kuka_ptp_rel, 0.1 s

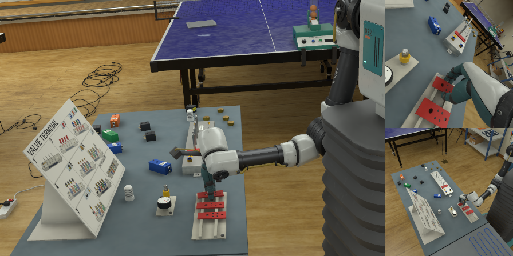R joints 9 1 83 -36 -97 98, 388 -342 23, 0 0 -100, -18 -98 0, 28, tips 15 23 126, 24 66 126, 7 67 127, -10 40 66, -22 39 60. Torso joints 437. Base. Camera 660 1091 795, -15 -92 -36, -98 19 -9

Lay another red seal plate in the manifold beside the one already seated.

GRIP(13.2)
SET_thumb({thumb_x 0.9, thumb_y 6.7, thumb_z -1.8})
SET_index({index_x -0.8, index_y -3.6, index_z -1.2})
SET_middle({middle_x -0.4, middle_y -2.9, middle_z -1.2})
SET_ring({ring_x 0.0, ring_y -0.1, ring_z -1.8})
SET_little({little_x 0.7, little_y -0.3, little_z -1.4})
